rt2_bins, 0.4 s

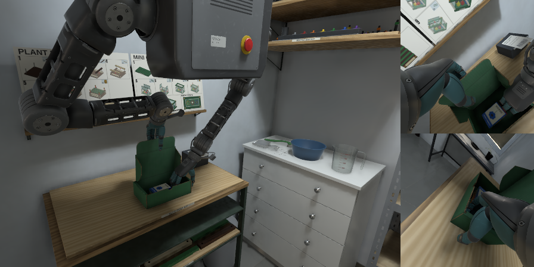R 243 -98 912, 10 -4 -99, 7 100 -4, 63, tips 15 8 124, 21 85 126, 4 86 125, -12 86 122. L 307 -4 1118, 1 0 -100, -97 24 -1, 42, tips 15 -18 125, 21 -76 125, 4 -75 125, -13 -76 122. Base. Camera -505 443 1446, 73 -62 -29, -64 -77 2

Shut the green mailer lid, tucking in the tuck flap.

0 128 128 128 128 128 128 72 128 128 128 128 128 128 128 128 128 128 128 128 121 129 109 126 123 128 144 128 128 128 128 129 128 128 128 128 128 128 128 128 128 128
